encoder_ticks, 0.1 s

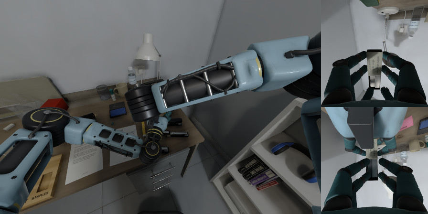R joints 128 9 -109 111 69 -85 24, 498 8 263, 81 -14 -57, 17 98 1, 18, tips 18 -17 131, 19 17 131, -19 17 131, -19 -17 131. L joints 85 24 -112 120 -19 -91 17, 524 -4 195, 98 -18 4, 18 98 1, 29, tips 19 22 131, 19 -23 130, -19 -22 131, -19 23 131. Torso joints 586. Base. Head 0 42. Camera 137 0 543, 74 0 -67, 0 -100 0
3508,2146,813,3314,2833,1083,2320,18,18,-17,131,19,17,131,-19,17,131,-19,-17,131,3011,2317,772,3417,1828,1017,2245,29,19,22,131,19,-23,130,-19,-22,131,-19,23,131,586,0,0,2048,2049,2525

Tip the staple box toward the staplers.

3514,2120,784,3338,2770,1064,2380,18,18,-17,131,19,17,131,-19,17,131,-19,-17,131,2997,2299,746,3368,1745,1008,2277,14,19,16,129,18,-14,128,-19,-14,128,-20,15,128,586,0,0,2048,2050,2525
